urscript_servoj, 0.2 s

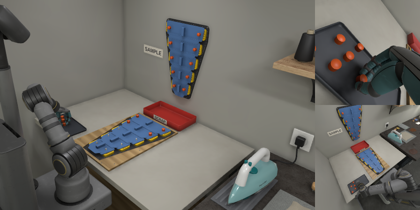R joints -104 32 -37 94 -22 50 87, 276 429 19, 0 0 -100, 100 -2 0, 12, tips 13 24 104, 18 50 105, 3 48 105. Torso joints 483. Base. Camera -379 -830 809, 66 60 -44, 69 -73 4
servoj([-1.8124, 0.5571, -0.6427, 1.6477, -0.3850, 0.8805, 1.5200])
rq_move(216)
set_thumb([0.013, 0.024, 0.104])
set_index([0.018, 0.050, 0.105])
set_middle([0.003, 0.048, 0.105])
set_torso([0.483])
set_base([0.000, 0.000, 0.0000])

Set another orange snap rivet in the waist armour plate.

servoj([-1.8146, 0.5061, -0.6528, 1.6399, -0.3965, 0.9231, 1.4892])
rq_move(255)
set_thumb([0.014, 0.033, 0.102])
set_index([0.018, 0.044, 0.104])
set_middle([0.004, 0.049, 0.105])
set_base([0.000, 0.000, 0.0001])
